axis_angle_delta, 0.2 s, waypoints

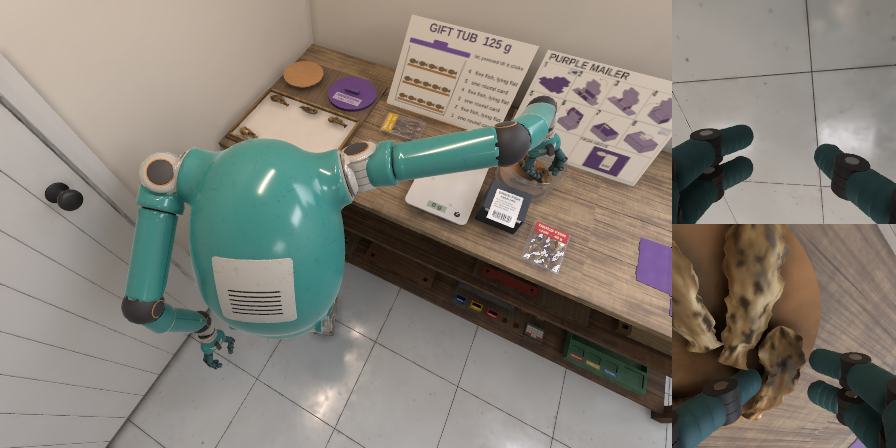R 255 -818 815, -20 -42 -88, 25 -90 37, 30, tips 0 -23 144, 12 24 147, -12 23 146. L -250 251 340, -30 -11 -95, 77 -61 -17, 39, tips 0 29 146, 12 -28 146, -12 -28 146. Base. Camera -454 -212 1678, 51 4 -86, 4 -100 -3

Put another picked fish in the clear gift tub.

right position: 0.0 0.0 0.9; rotation: 0.99 0.04 0.17 0.1; gripper: 4.1; thumb: 0.0 -1.0 0.2; index: 0.0 0.1 0.0; middle: 0.0 0.2 0.0
left position: 0.0 0.0 0.0; gripper: 4.0; thumb: 0.0 0.0 0.0; index: 0.0 0.0 0.0; middle: 0.0 0.0 0.0
base: 0.0 0.0 0.0
